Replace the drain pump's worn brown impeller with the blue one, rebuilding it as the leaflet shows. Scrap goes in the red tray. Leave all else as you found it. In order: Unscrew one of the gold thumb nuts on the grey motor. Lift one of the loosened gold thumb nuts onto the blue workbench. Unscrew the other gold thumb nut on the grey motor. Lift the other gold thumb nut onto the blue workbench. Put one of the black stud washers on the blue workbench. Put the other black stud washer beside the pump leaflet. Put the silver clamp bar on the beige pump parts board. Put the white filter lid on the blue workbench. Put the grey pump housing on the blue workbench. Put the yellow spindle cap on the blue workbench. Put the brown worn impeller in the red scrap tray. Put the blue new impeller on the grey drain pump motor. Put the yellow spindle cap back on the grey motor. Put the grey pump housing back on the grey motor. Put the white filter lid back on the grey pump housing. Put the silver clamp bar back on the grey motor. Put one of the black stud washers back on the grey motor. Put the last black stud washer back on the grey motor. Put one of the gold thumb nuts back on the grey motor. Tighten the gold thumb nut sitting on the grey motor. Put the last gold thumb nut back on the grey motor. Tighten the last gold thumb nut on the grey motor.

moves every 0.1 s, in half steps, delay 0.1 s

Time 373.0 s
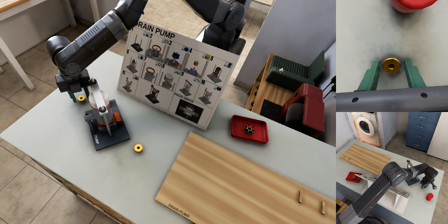C553 R425658382500600500590500543038e496549414

hold
hold
R503498499500500500491
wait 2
R502486501
R503470499
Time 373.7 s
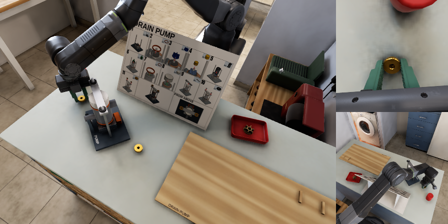C553 R425658381500600500590500543028e496549414

R508442496
R515420493
R525406488
R534404482
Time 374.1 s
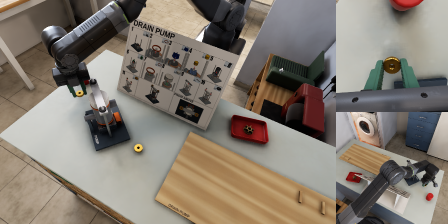C553 R426644380500600500590500543028e502540416

R539404478
R541406475
R545408473
R548410472
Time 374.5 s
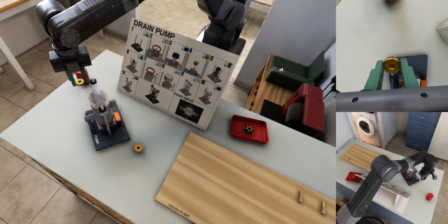C553 R433626376500600500590500543028e509531417

R550412469
R552418467
R550442469
R544470475
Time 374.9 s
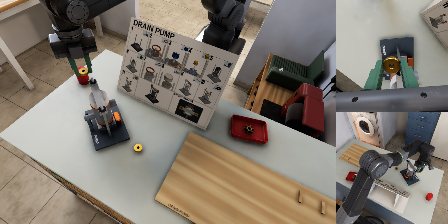C553 R445606368500600500590500543028e520521418

R526502487
R509524497
R502522501
hold
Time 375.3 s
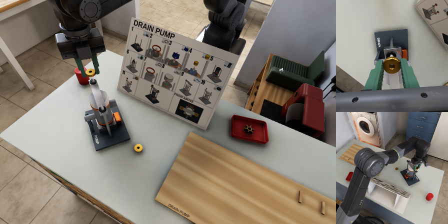C553 R450607365500600501590499543028e522521417

hold
hold
hold
R502500501
R503502502
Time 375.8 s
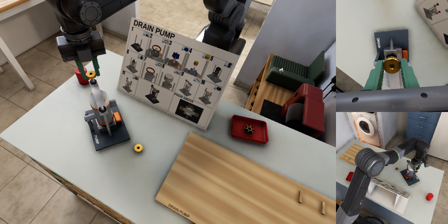C553 R450608365500600500590500543028e522521417

R503506502499498502500
R502506501
R502506501
R502508501
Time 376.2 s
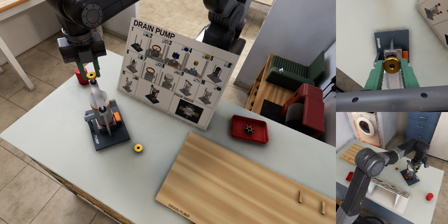C553 R450609365500600500590500544028e522521417

R503506502
R504506501
R503504499
R502498501
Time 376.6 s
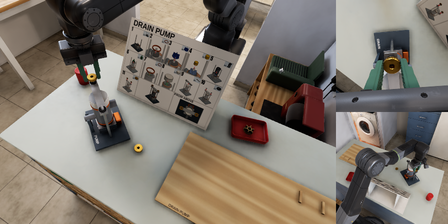C553 R450611365499600500590501544028e521522416

hold
hold
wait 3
R503498499500546500500
R503498499500592500500
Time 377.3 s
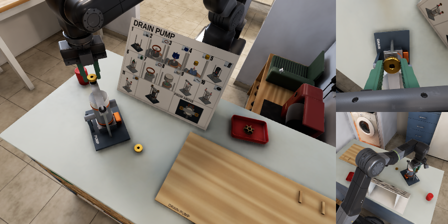C553 R450611365500600500592500540028e521522416

R503498499500608500500
R503498499500608500500
R503498499500608500500
R503498499500610500500
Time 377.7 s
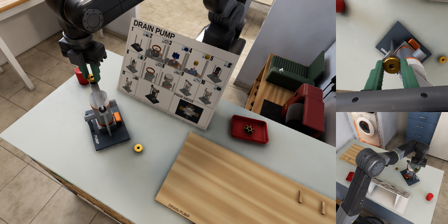C553 R450611365500600500592500461028e521522416

R502498501499610502500
R502498501499608502500
R502498501500608500500
R503498499500608500500
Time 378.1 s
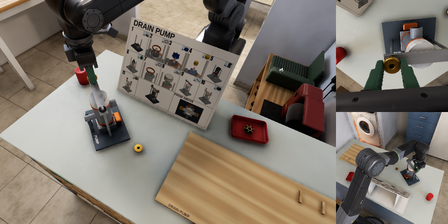C553 R450611365500600501523500403028e521522416

R503498499499608502500
R503498499499608502500
R503498499500610500500
R504498501500610500500
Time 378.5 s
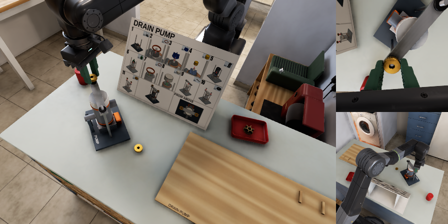C553 R450611365500600500453500412028e521522416

R504498501500608500500
R504498501500608500500
R503498499500608500500
R503498499500608500500
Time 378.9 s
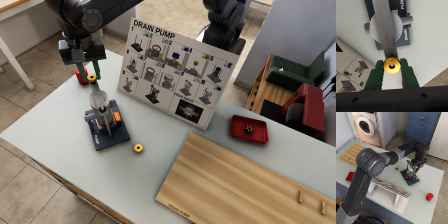C553 R450611365500600500401500485028e521522416

R503498499500610500500
R503498499500602500515
R503498499500562500509
R504498501500522500500
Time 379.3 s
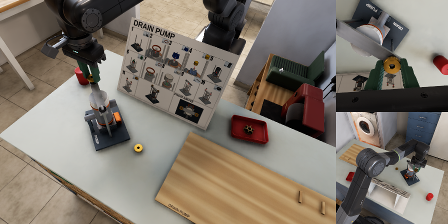C553 R450611365501600500414500550028e521522416

hold
hold
R502498501
hold
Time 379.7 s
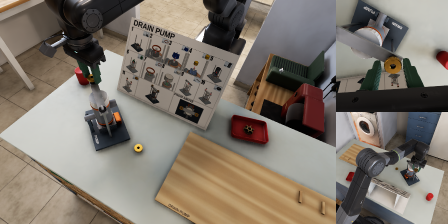C553 R450611365501600500414500552037e521522416

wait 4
R502500504
hold
R503498502
hold
hold
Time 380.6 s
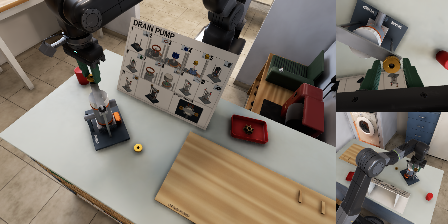C553 R450611366501600500414500552037e521522416

R502498501499450502500
R502498501499400502500
R502498501500384500500
R503498499500382500500
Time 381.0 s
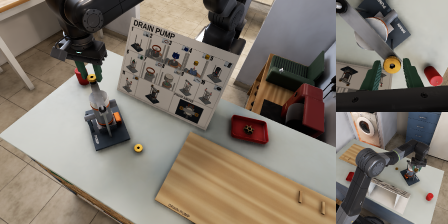C553 R450611366500600500400500506037e521522416

R502498501500382500500
R503498502500382500500
R503498502500382500500
R502498501500382500500
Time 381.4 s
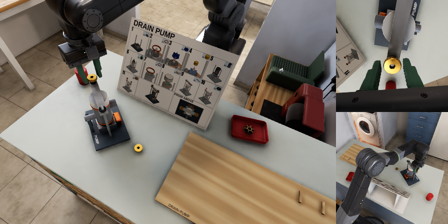C553 R450611366500600500442500419037e521522416

R502498501500382500500
R502498501500382500500
R503498502500382500500
R503498499500382500500
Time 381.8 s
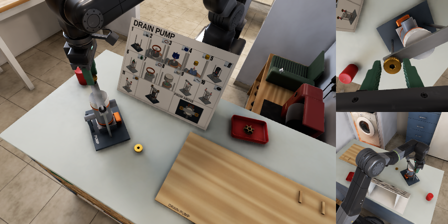C553 R450611366500600500516500401037e521522416

R503498499500382500500
R502498501500382500500
R503498502500384500500
R503498502500384500500
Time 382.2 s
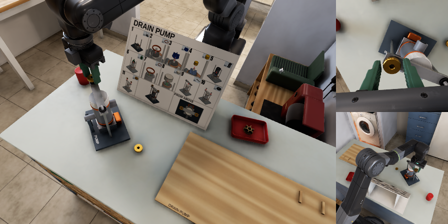C553 R450611366500600500587500451037e521522416

R502498501500382500500
R502498501500382500500
R502498501500382500500
R504498501500382500500
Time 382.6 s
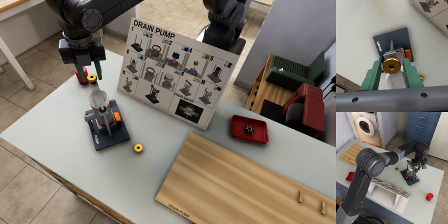C553 R450611366500600500588500547037e521522416

R504498501499382502500
R503498502499382502500
R502498501500382500500
R502498501500382500500
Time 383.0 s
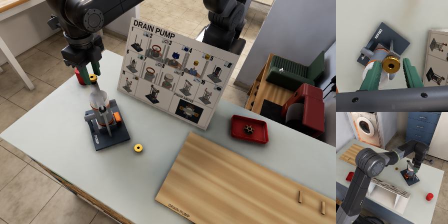C553 R450611366500600500518500598037e521522416

R502498501500382500500
R502498501500390500485
R502498501500432500500
R503498502500476500500
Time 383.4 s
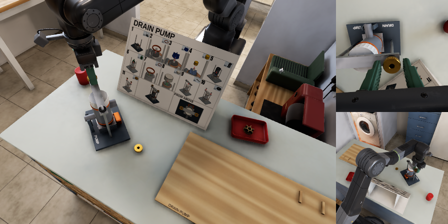C553 R450611366500600500447500585037e521522416

R503498502
hold
hold
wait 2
R502498501500550500492
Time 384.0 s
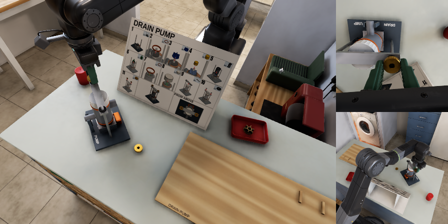C553 R450611366500600500445500584029e521522416

R502498501500600500500
R502500501500616500500
R502500501500618500500
R502500501500618500500
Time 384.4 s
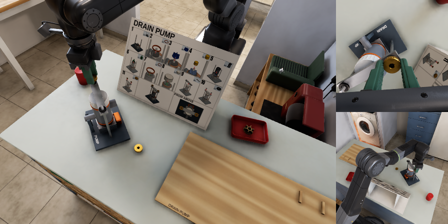C553 R450611365500600500513500599028e521522416

R502500501500618500500
R502500504500618500500
R502500504500618500500
R502500504502618501500
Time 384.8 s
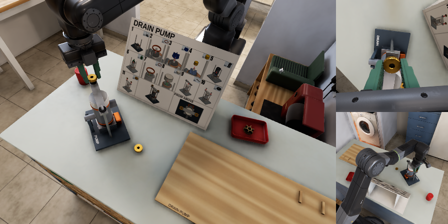C553 R450611365500600499591500542028e521522416

R502500504502618501500
R502500504500618500500
R502500504500618500500
R504500505500618500500
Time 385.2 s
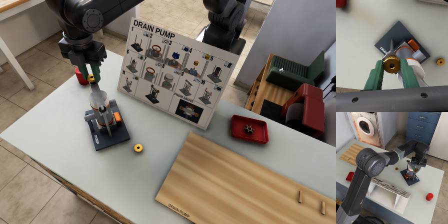C553 R449611365500600500594500466028e521522416

R505500503500618500500
R505500503501618498500
R505500503501618498500
R505500503501618498500
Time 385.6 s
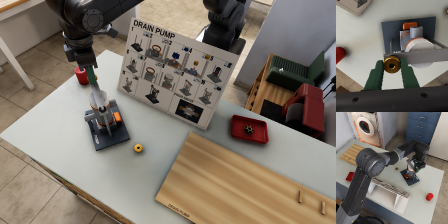C553 R449611365500600500521500402028e521522416

R505500503500618500500
R505500503500618500500
R506500502501618498500
R506500502500618500500
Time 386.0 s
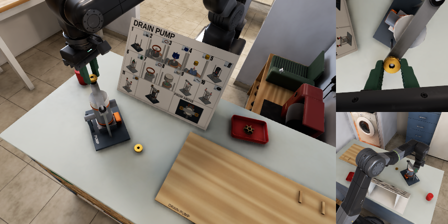C553 R449611366500600500437500422028e521522416

R504500501500618500500
R504500501500618500500
R504500501500618500500
R504500501500618500500
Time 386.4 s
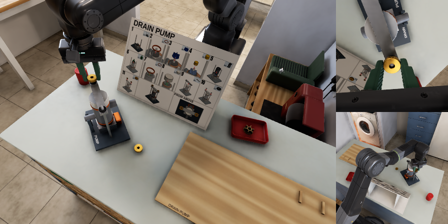C553 R449611366500600500401500490028e521522416

R504500501500610500515
R504500501500568500509
R503500499500524500500
hold
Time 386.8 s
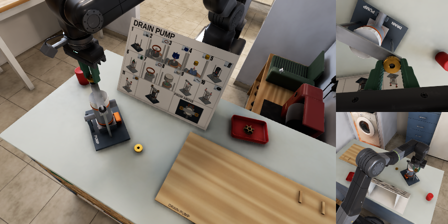C553 R450612366500600500414500552043e521522416

R502498501
hold
hold
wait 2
R503498502500450500500
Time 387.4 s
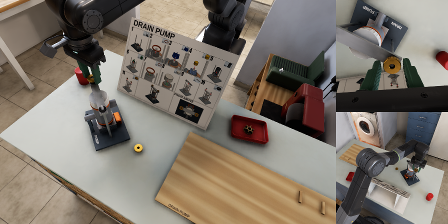C553 R450612366500600500414500551037e521522416

R503498502500400500500
R502498501498384499500
R503498499498384499500
R502498501500382500500
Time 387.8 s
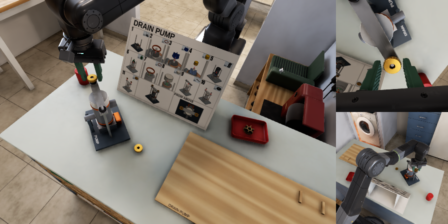C553 R450612366501600500404501473037e521522416

R503498502500382500500
R503498502500382500500
R502498501500382500500
R503498499500382500500
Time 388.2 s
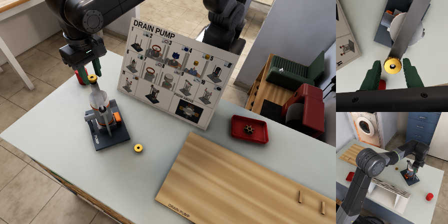C553 R450612366500600500451501413037e521522416

R503498499500382500500
R502498501500382500500
R502498501500382500500
R503498502500382500500
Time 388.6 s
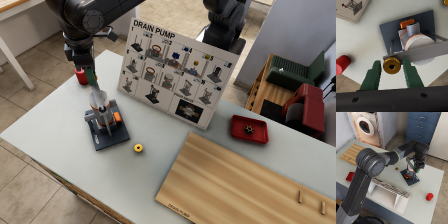C553 R450612365500600500538500407037e521522416

R503498502500382500500
R502498501500382500500
R502498501500382500500
R502498501500382500500
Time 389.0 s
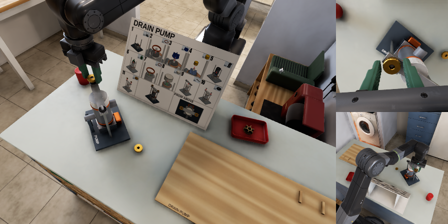C553 R450612366500600500598500483037e521522416

R502498501500382500500
R502498501500384500500
R504498501500384500500
R504498501500382500500
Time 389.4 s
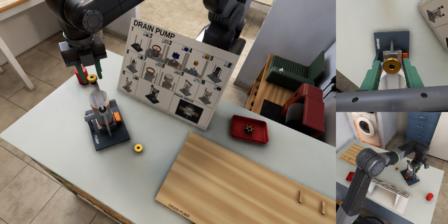C553 R450612366500600500576500566037e521522416

R502498501500382500500
R502498501500382500500
R502498501498382499500
R503498502498382499500
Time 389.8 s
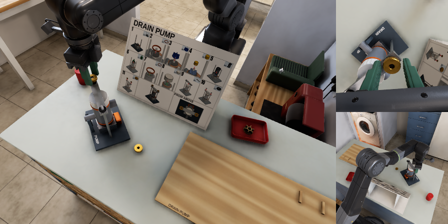C553 R450612365500600500507500600037e521522416

R503498502499390502484
R504498501499432502500
R503498499500476500500
hold
